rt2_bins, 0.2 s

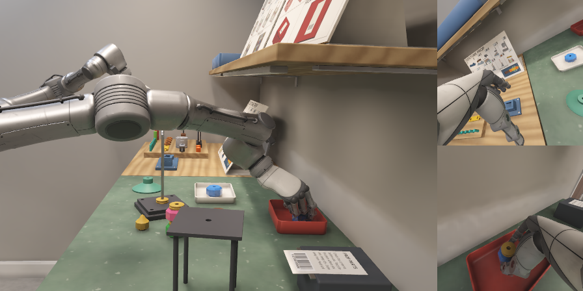R 899 -333 31, 51 14 -85, 26 -96 0, 27, tips 13 19 134, 17 76 135, 7 49 68, -11 47 60. L 602 250 216, 0 0 -100, -100 -1 0, 104, tips 9 10 133, 25 -112 135, 6 -113 135, -11 -113 131. Base. Camera 352 -1077 360, 38 91 -18, 93 -38 3

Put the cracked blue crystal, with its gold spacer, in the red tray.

0 128 128 128 128 128 128 185 128 122 129 128 135 129 128 128 128 128 128 128 128 128 128 128 128 128 0 128 128 128 128 128 128 128 128 128 128 128 128 128 128 128
